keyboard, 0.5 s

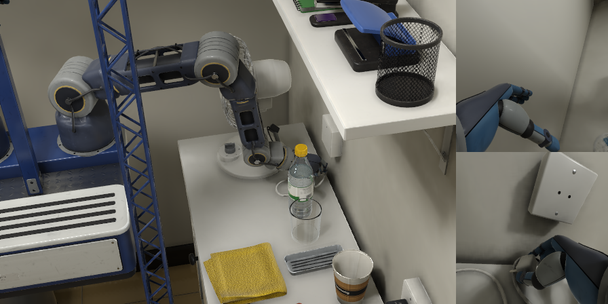R 181 1212 1481, 37 81 46, 90 -20 -38, 18, tips 11 18 105, 12 59 105, 5 38 53, -8 35 48. L -669 803 1725, 99 15 -3, -9 40 -91, 81, tips 13 10 103, 18 -89 104, 3 -89 105, -11 -90 102. Camera 1255, -3 61 79, 100 6 0

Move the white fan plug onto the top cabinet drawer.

R> a12 r2 w10 i10 q1 l4 x15
